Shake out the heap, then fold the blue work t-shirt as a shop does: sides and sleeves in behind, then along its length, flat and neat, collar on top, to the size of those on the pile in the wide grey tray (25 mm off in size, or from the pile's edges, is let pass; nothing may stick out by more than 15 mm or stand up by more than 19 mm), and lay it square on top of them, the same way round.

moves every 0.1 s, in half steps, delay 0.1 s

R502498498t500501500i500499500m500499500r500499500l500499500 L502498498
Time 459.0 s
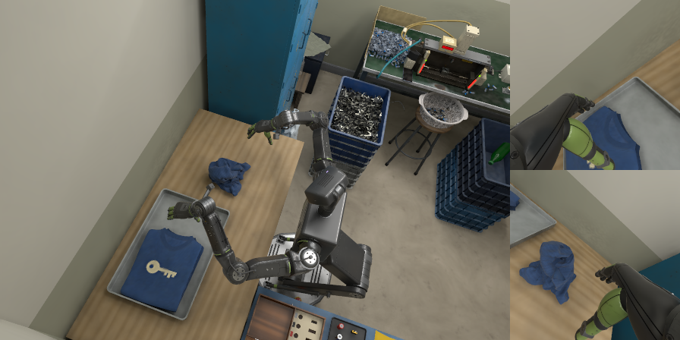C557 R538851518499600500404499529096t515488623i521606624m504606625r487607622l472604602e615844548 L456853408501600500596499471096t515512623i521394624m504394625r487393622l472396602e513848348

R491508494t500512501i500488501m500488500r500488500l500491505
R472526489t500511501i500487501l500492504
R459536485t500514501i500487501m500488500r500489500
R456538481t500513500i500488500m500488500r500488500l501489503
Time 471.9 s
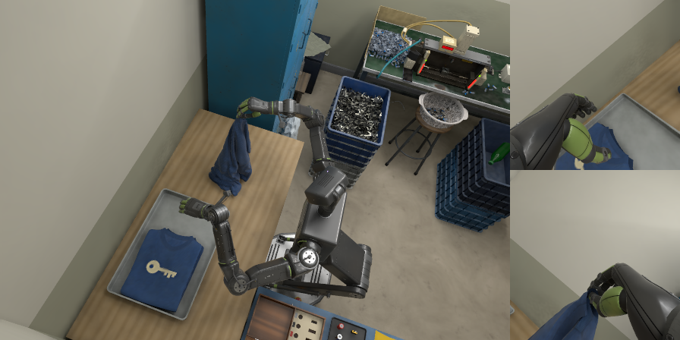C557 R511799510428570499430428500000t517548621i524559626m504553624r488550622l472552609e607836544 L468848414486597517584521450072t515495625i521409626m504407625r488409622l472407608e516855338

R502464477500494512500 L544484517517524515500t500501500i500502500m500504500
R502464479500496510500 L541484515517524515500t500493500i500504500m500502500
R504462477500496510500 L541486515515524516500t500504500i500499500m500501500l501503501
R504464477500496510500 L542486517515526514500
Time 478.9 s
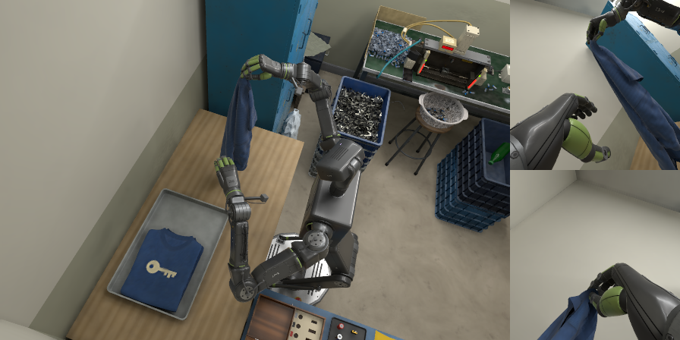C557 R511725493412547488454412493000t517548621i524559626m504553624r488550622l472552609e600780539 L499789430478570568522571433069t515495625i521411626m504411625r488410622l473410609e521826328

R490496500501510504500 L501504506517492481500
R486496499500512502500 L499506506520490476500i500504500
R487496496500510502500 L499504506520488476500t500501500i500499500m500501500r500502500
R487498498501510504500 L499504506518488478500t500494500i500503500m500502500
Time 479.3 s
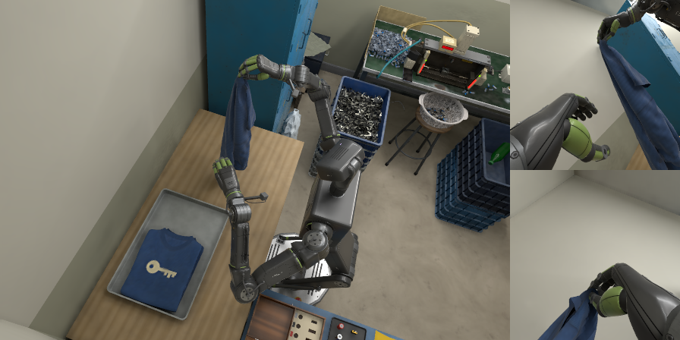C557 R508724493411545495455411496000t517548621i524559626m504553624r488550622l472552609e598778538 L499790432484564575538574445062t515493625i521415626m504416625r488415622l473413609e522830327

R488498500501512504500 L499506508518488478500t500498500i500501500m499500500
R488498500500512502500 L501506508520488476500t500495500i500504500m500502500
R487496498501510504500 L501506508520488476500t500501500i500499500m500499500
R487496498501510504500 L499506508520488476500i500499500
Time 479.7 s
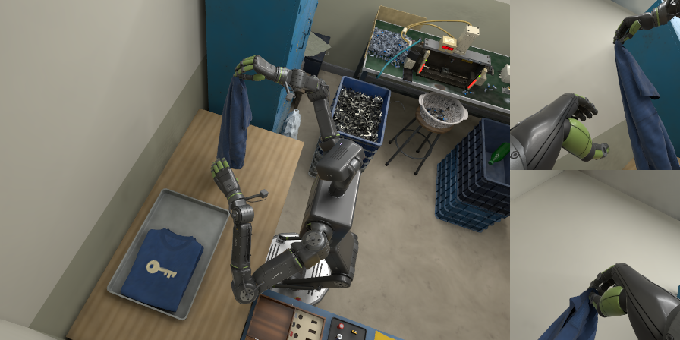C557 R504724493410543502457410500000t517549621i524559626m504553624r488550622l472552609e596777536 L499792434487555583556573461057t515489625i521417626m504417625r488415622l473413609e522836329

R487498498500512502500 L499506508518490478500
R488498500500512502500 L499506508518490478500
R487498498501510504500 L501506508520488476500
R487498498501510504500 L501506508520488476500
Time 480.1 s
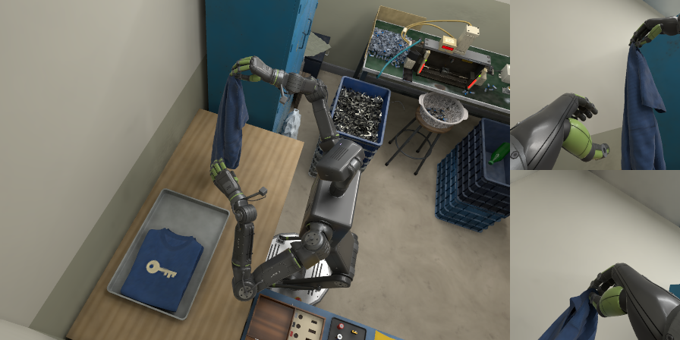C557 R501724494410542510458409503000t517549621i524559626m504553624r488550622l472552609e593776534 L498793436488544589570567476060t515490625i521416626m504416625r488415622l473413609e523843334

R488498500501512504500 L502508510518488476500
R488496500501512504500 L500506510518488478500
R487496498500510502500 L501506508520488478500
R487498498500510502500 L501506508520488476500
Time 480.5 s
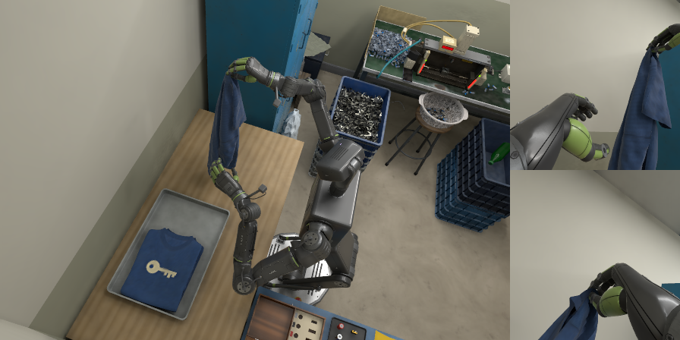C557 R497724494410540518461408506000t517549621i524559626m504553624r488550622l472552609e590774532 L498794438486532594582556493060t515490625i521416626m504416625r488415622l473413609e523851342

R487498498501510504500 L501506508518490476500
R486498499501512504500 L502506510518490478500e503526540
R486496499500512502500 L502506510518488478500
R487496498501510504500 L502508510518488476500
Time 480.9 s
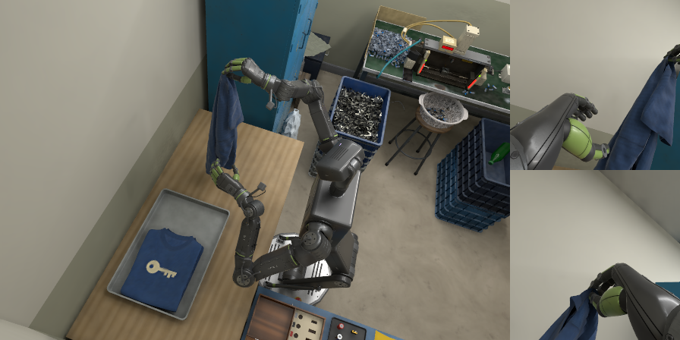C557 R493725494411538525463408509000t517549621i524559626m504553624r488550622l472552609e587773529 L497796441483521596591541507060t515490625i521416626m504416625r488415622l473413609e524858351

R487496498501510504500 L502506510518488476500
R488498500500512502500 L502506510520488476500
R487498498500512502500 L502506510520490478500
R487498496501510504500 L502506510518490478500
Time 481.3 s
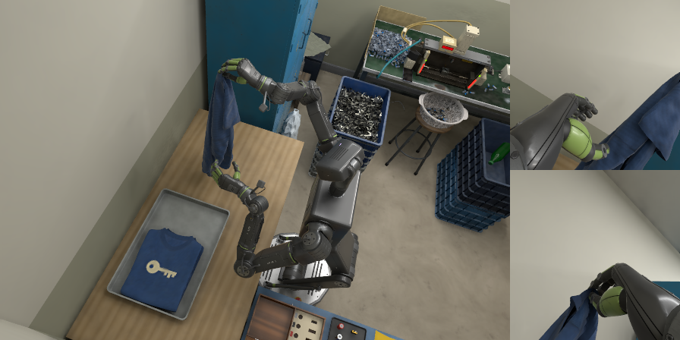C557 R490724495413536532466407512000t517549621i524559626m504553624r488550622l472552609e584772525 L497797443478510597595522520060t515490625i521416626m504416625r488415622l473413609e526863362

R486498499501510504500 L501506508518488476500e510514547
R486498499501512504500 L503506508518488476500e504506536
R487496498500510502500 L504506509518490478500e500498522
R495496497500506502500 L503502504512494488500e498496511
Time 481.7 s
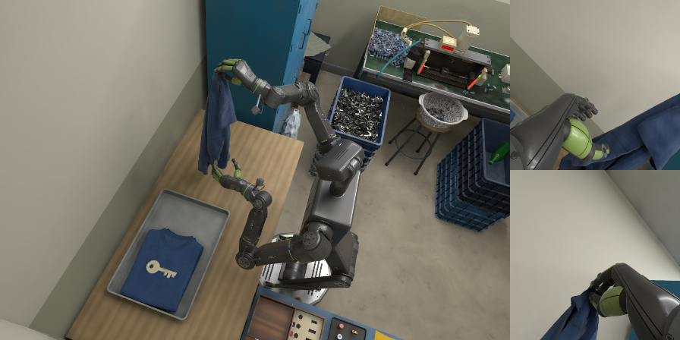C557 R486725495415535539468406514000t517549621i524559626m504553624r488550622l472552609e580771522 L496798445470501596595502530060t515490625i521416626m504416625r488415622l473413609e527865370

R501496496 L502498500
hold
hold
hold
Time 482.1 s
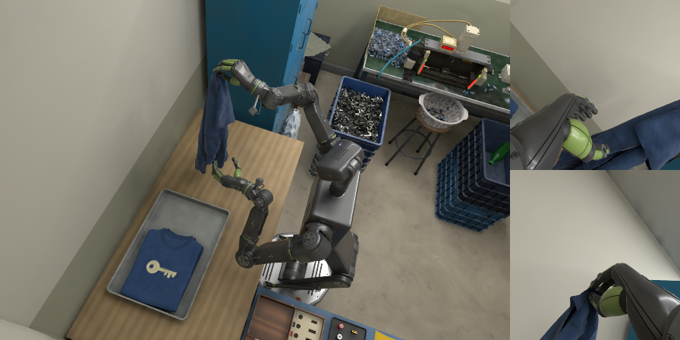C557 R486724495415534540469406514000t517549620i524559626m504553624r488550622l472552609e580771522 L496798445470500595595500530060t515490625i521416626m504416625r488415622l473413609e527865371

hold
hold
hold
hold
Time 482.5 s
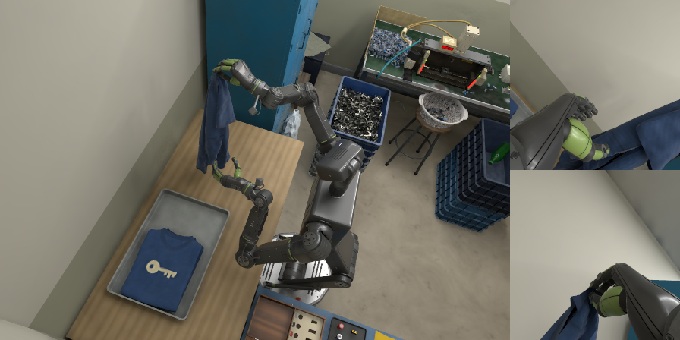C557 R486724495415534540469406514000t517549620i524559626m504553624r488550622l472552609e580771522 L496798445470500595595500530060t515490625i521416626m504416625r488415622l473413609e527865370

hold
hold
hold
hold
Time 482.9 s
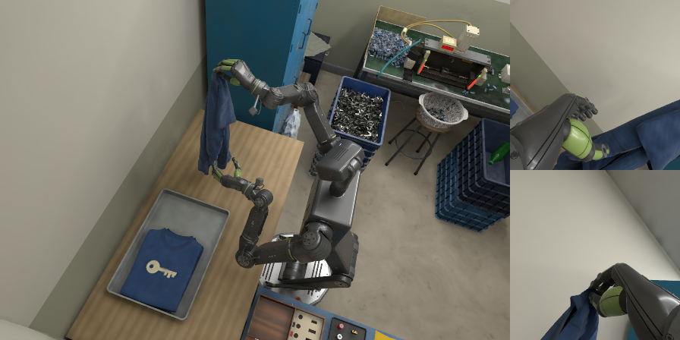C557 R486724495415534540469406514000t517549620i524559626m504553624r488550622l472552609e580771522 L496798445470500595595500530060t515490625i521416626m504416625r488415622l473413609e527865370

hold
hold
hold
hold
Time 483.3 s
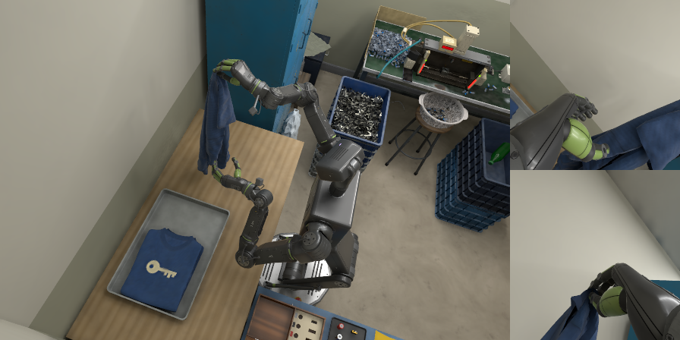C557 R486724495415534540469406514000t517549620i524559626m504553624r488550622l472552609e580771522 L496798445470500595595500530060t515490625i521416626m504416625r488415622l473413609e527865370

hold
hold
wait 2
L511500526500486500500t500497500i500504500m500505500r500505500l500506500e488480524
L520502553500474498500e477458551
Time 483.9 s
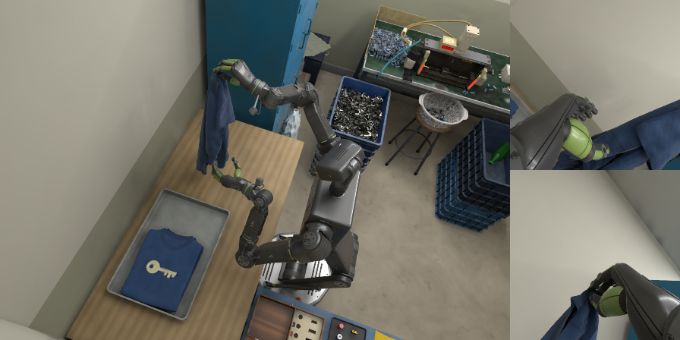C557 R486724495415534540469406514000t517549620i524559626m504553624r488550622l472552609e580771522 L496798446468500595595500532060t515490625i521416626m504416625r488415622l473414609e526863372

L522502567500468500500i500505500m500505500r500505500e480452569
L522502567500468500500t500496500e495462584
L524502565500470500500e503464587
L523500563500470500500t500488498i500506499m500504499e500450581
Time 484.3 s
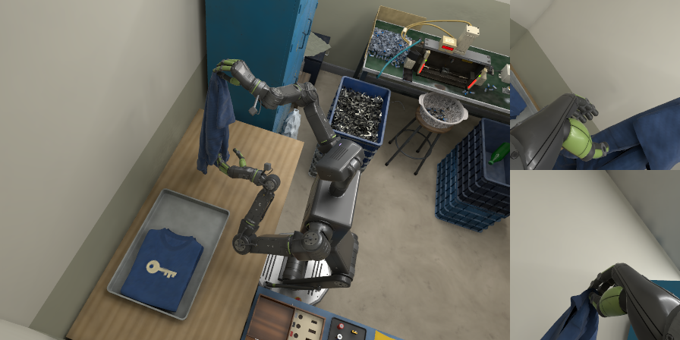C557 R486725495415534540469406514000t517549620i524559626m504553624r488550622l472552609e580771522 L500800460447500585585500553050t515486625i521421626m504421625r488421622l473419609e524854389

L517498558500472500500t500497500i500503500m500501500e498440567
L508498555500476500500t500502500i500499500e500442559
L503498552500478500500m500498500e506446556
L503498548500480498500t500503500m500499500e512452553
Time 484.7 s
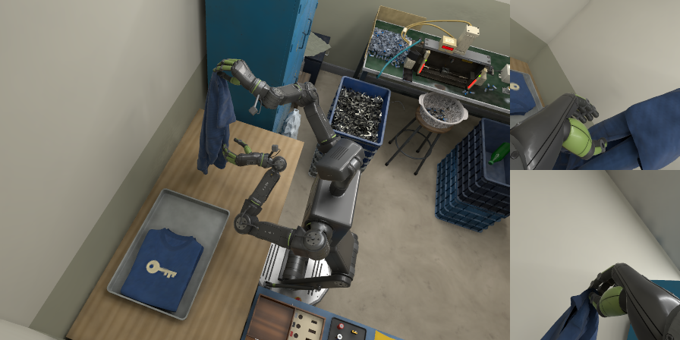C557 R486724495415534540469406514000t517549620i524559626m504553624r488550622l472552609e580771522 L501800473431500573573500569045t515483625i521423625m504423625r488421622l473419609e524842403

L503496528500486500500e508468531
L503498508
hold
hold
